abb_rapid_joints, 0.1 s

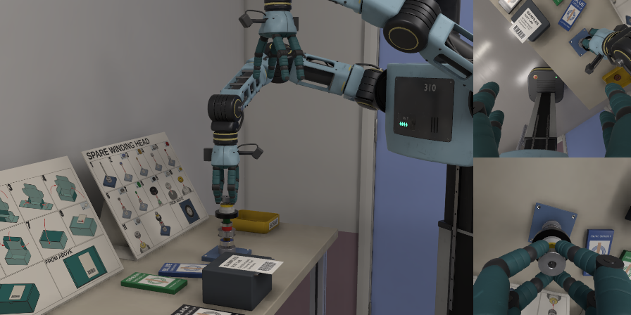R joints 113 37 -129 88 -69 68 163, 531 -219 153, 0 1 -100, 54 84 1, 5, tips 19 -11 130, 19 11 130, -19 8 130, -19 -6 129. L joints 129 -16 -103 31 -49 110 -39, 470 -72 458, 0 0 -100, 0 -100 0, 112, tips 19 66 131, 19 -66 131, -19 -66 131, -19 66 131. Torso joints 776. Base. Camera 1129 1090 498, -43 -89 -17, -90 43 -1
T_ROB_R: MoveAbsJ [113.3,36.9,-128.5,87.6,-69.1,67.7,162.7], vmax, fine, tool0;
T_ROB_R: g_MoveTo 5.5;
T_ROB_R: Set_thumb [18.9,-10.7,130.0];
T_ROB_R: Set_index [18.6,10.9,129.9];
T_ROB_R: Set_middle [-18.6,7.5,129.9];
T_ROB_R: Set_ring [-18.6,-5.5,129.5];
T_ROB_L: MoveAbsJ [129.4,-16.5,-103.3,31.4,-49.2,109.6,-39.5], vmax, fine, tool0;
T_ROB_L: g_MoveTo 111.7;
T_ROB_L: Set_thumb [18.6,66.1,131.0];
T_ROB_L: Set_index [18.6,-66.1,131.0];
T_ROB_L: Set_middle [-18.6,-66.1,131.0];
T_ROB_L: Set_ring [-18.6,66.1,131.0];
Set_torso [775.9];
Set_base [0.0,0.0,0.0];

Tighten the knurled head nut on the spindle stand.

T_ROB_R: MoveAbsJ [112.2,37.8,-126.4,87.9,-70.7,69.4,141.9], vmax, fine, tool0;
T_ROB_R: g_MoveTo 11.0;
T_ROB_R: Set_thumb [18.9,-14.7,130.0];
T_ROB_R: Set_index [18.6,14.9,129.9];
T_ROB_R: Set_middle [-18.6,13.5,129.9];
T_ROB_R: Set_ring [-18.6,-11.5,129.4];
T_ROB_L: MoveAbsJ [129.5,-16.2,-103.2,31.9,-49.1,109.5,-39.2], vmax, fine, tool0;
Set_base [0.1,0.1,0.0];
